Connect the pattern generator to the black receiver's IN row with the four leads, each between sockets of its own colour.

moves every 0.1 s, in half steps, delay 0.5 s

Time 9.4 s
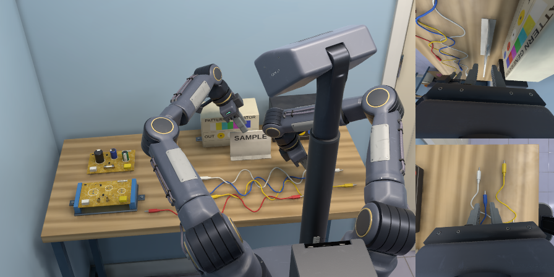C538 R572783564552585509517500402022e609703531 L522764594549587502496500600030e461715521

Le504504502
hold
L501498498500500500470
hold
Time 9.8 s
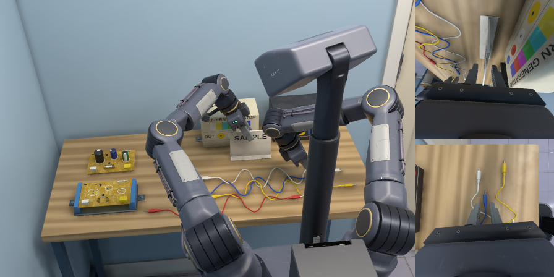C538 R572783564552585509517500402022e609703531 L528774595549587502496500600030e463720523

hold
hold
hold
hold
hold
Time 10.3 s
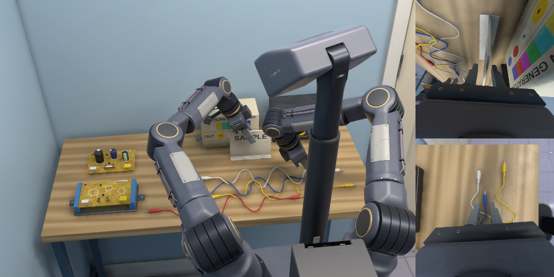C538 R572783564552585509517500402022e609703530 L528775595549587502496500600030e464721524

hold
L499484490
L495470484500498500500
L482462479500494500500
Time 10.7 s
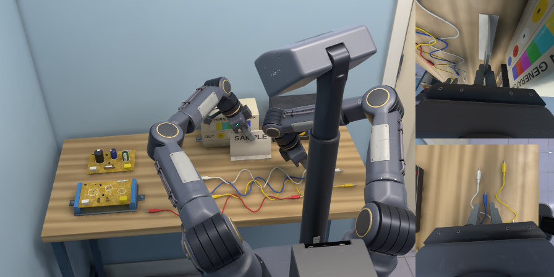C538 R572783564552585509517500402022e609703530 L529775595549587502496500600003e464721524

L470466476500488500500
L454478479500472500500
L444488485500454500500
L441494488500444500500
L441498488500440500500e454460452
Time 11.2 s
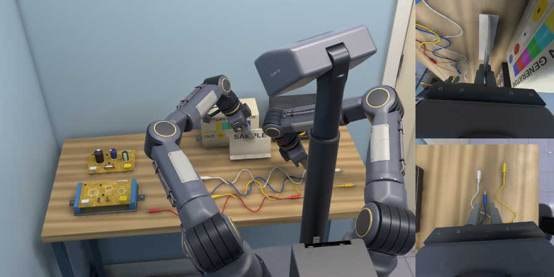C538 R572783564552585509517500402022e609703531 L528772593549587502495500600003e462719523

L441498488500440500500e464458453
L438498489500438500500e476448453
L438498489499438502500e489444458
L438498489499440502500
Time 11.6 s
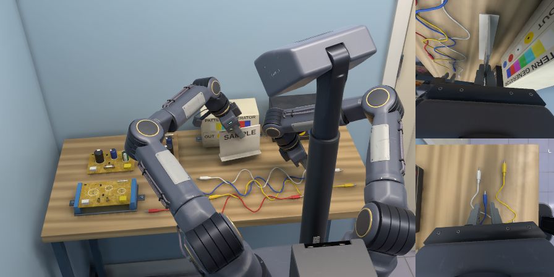C538 R572783564552585509517500402022e609703531 L517768590546587515470500595003e451712515

L440498490500440500500
L437498490500438500500
L436500497500438500500
L435500506500440500500
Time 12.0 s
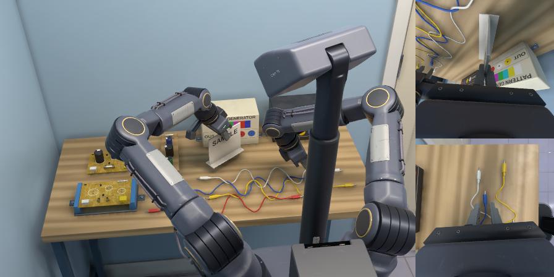C538 R572783564552585509517500402022e609703530 L504768587535587534431500573003e443701504

L440502517500446500500
L446502527500452500500
L458504539500466500500e514516528
L470504547500482500500e506532535
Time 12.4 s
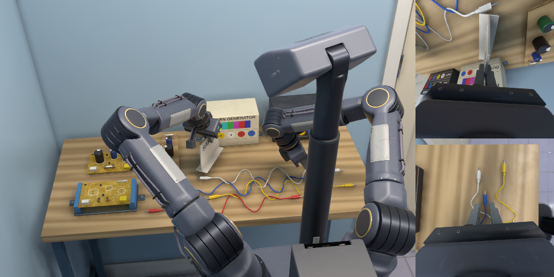C538 R572783564552585509517500402022e609703531 L491768586517587545407500536003e445689496

L478506552500492500500e504538539
L485506553e504540539
L486512550
L488518539
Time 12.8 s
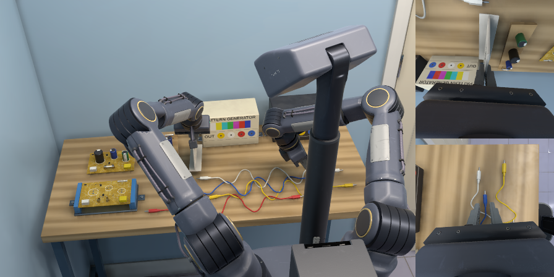C538 R572783564552585509517500402022e609703531 L478769590500587548400500499003e450683496

L494520524
L499518511
L501512503
L501504498
